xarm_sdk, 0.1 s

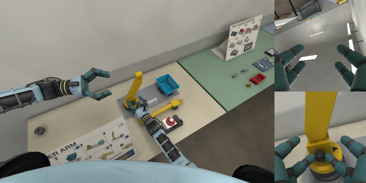R 467 44 109, 81 54 -23, 48 -84 -26, 72, tips 18 -44 132, 19 44 131, -19 16 129, -19 -16 129. L 393 142 393, 18 -98 0, 91 17 38, 58, tips 19 37 130, 19 -37 131, -19 -37 131, -19 37 131. Base. Head 3 57. Camera 122 6 764, 54 3 -84, 5 -100 0
right.set_servo_cartesian([467.0, 44.1, 108.9, -132.1, -69.7, -16.0])
right.set_gripper_position(550)
right.move_thumb(18.3, -43.9, 131.5)
right.move_index(18.6, 44.5, 131.4)
right.move_middle(-18.6, 15.8, 129.5)
right.move_ring(-18.6, -16.1, 129.4)
left.set_servo_cartesian([392.6, 142.1, 393.2, 89.6, 67.5, 9.9])
left.set_gripper_position(440)
left.move_thumb(18.9, 37.2, 130.3)
left.move_index(18.6, -36.8, 130.8)
left.move_middle(-18.6, -37.2, 130.7)
left.move_ring(-18.6, 37.0, 130.6)
base.move(0.0, 0.0, 0.0)
head.move(3.1, 57.0)

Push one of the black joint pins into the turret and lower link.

right.set_servo_cartesian([472.9, 47.4, 109.3, -132.2, -69.6, -16.0])
right.set_gripper_position(551)
right.move_thumb(18.3, -44.3, 131.0)
right.move_index(18.6, 44.8, 131.4)
right.move_middle(-18.6, 1.4, 123.6)
right.move_ring(-18.6, -2.1, 123.8)
left.set_servo_cartesian([392.7, 142.1, 393.1, 89.8, 67.5, 10.1])
left.set_gripper_position(442)
left.move_thumb(18.9, 37.4, 130.3)
left.move_index(18.6, -37.4, 130.8)
left.move_middle(-18.6, -38.2, 130.7)
left.move_ring(-18.6, 38.0, 130.6)
base.move(0.1, -0.2, 0.0)
